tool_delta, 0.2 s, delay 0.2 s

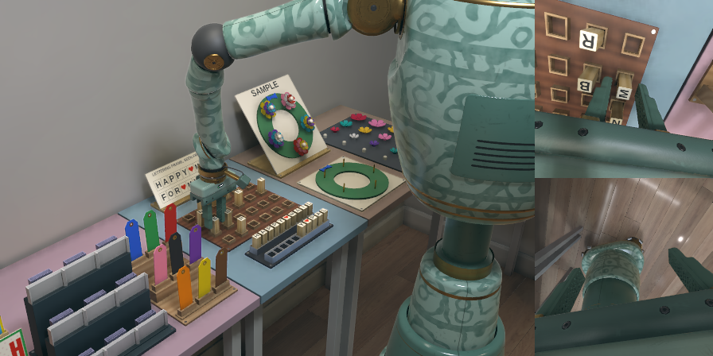R 634 838 1532, 0 100 0, 99 0 -10, 110. L -121 882 1367, 0 100 0, -66 0 -75, 32. Base. Camera 924, 0 49 87, 100 -1 0

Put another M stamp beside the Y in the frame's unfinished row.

R500500500 L500500505500500500500
